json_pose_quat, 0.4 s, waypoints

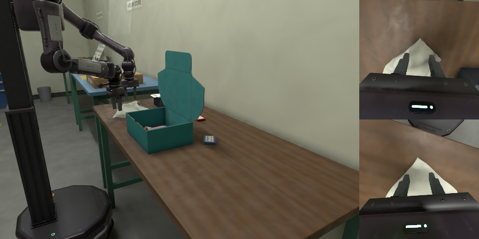R 350 -46 54, 2 0 -100, -35 94 0, 44. L 494 149 54, 1 0 -100, 100 -6 1, 44. Base. Camera 22 -1385 446, 45 83 -33, 88 -48 0
{"right": {"position": [0.350, -0.046, 0.054], "rotation": [0.011, -0.176, 0.984, 0.000], "gripper": 0.044}, "left": {"position": [0.494, 0.149, 0.054], "rotation": [0.006, 0.727, 0.686, 0.005], "gripper": 0.044}, "base": [0.000, 0.000, 0.000]}

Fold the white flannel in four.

{"right": {"position": [0.344, -0.046, 0.016], "rotation": [0.000, -0.176, 0.984, 0.001]}, "left": {"position": [0.493, 0.153, 0.016], "rotation": [0.002, 0.724, 0.689, -0.001]}}
